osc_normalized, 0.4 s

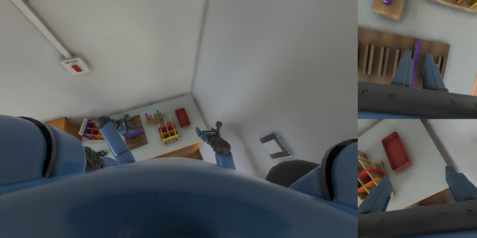R 376 -143 203, 66 19 -73, 10 -98 -16, 94. L 376 353 121, 19 -38 -91, -89 -45 0, 22. Base. Camera 92 5 924, 44 3 -90, 7 -100 0

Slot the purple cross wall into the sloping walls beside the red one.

[0.000, 0.000, 0.000, 0.000, 0.000, 0.000, -1.00, 0.002, 0.000, -0.089, 0.000, 0.000, 0.000, 0.54, 0.000, 0.000, 0.000]
